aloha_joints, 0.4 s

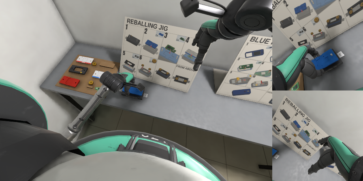R joints 67 45 -57 130 -131 102 -111, 419 -100 297, 0 0 -100, 100 0 0, 96, tips 15 -12 123, 21 106 124, 4 106 125, -13 107 122, -28 104 102. L joints -11 16 -18 125 -2 -73 25, 381 135 43, -1 -5 -100, -100 1 1, 46, tips 15 -16 124, 24 -78 125, 7 -78 125, -10 -42 56, -22 -42 51. Torso joints 347. Base. Camera 82 17 567, 48 13 -87, 25 -97 -1
[-0.190, 0.277, -0.318, 2.186, -0.027, -1.272, 0.439, 0.48, 0.015, -0.016, 0.124, 0.024, -0.078, 0.125, 0.007, -0.078, 0.125, -0.010, -0.042, 0.056, -0.022, -0.042, 0.051, 1.177, 0.785, -1.000, 2.277, -2.292, 1.774, -1.945, 1.00, 0.015, -0.012, 0.123, 0.021, 0.106, 0.124, 0.004, 0.106, 0.125, -0.013, 0.107, 0.122, -0.028, 0.104, 0.102, 0.347, 0.000, 0.000, 0.000]

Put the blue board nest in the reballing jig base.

[-0.195, 0.277, -0.319, 2.168, -0.029, -1.251, 0.441, 0.51, 0.015, -0.015, 0.124, 0.024, -0.079, 0.125, 0.006, -0.079, 0.125, -0.010, -0.042, 0.057, -0.021, -0.041, 0.051, 1.177, 0.785, -1.000, 2.277, -2.292, 1.773, -1.946, 1.00, 0.015, -0.012, 0.123, 0.021, 0.106, 0.124, 0.004, 0.106, 0.125, -0.013, 0.107, 0.122, -0.028, 0.104, 0.102, 0.347, 0.000, 0.000, 0.000]
